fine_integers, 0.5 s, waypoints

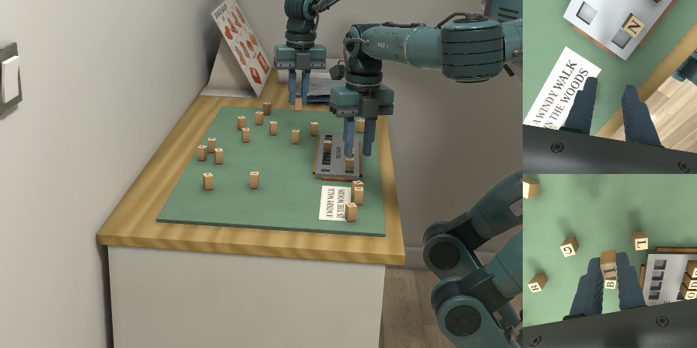R 536 -89 95, 0 1 -100, -97 -24 0, 15. L 401 204 82, 1 0 -100, -93 -37 -1, 27. Base. Camera 434 1583 562, 10 -93 -36, -99 -12 2
53635,-8879,9460,-24705,19277,38,1491,40137,20393,8170,-25981,17529,-120,2690,0,0,0

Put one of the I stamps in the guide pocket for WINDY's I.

48640,3925,9426,-23039,21217,214,1107,39796,26043,6510,-26705,16498,-38,2690,-3,-3,2
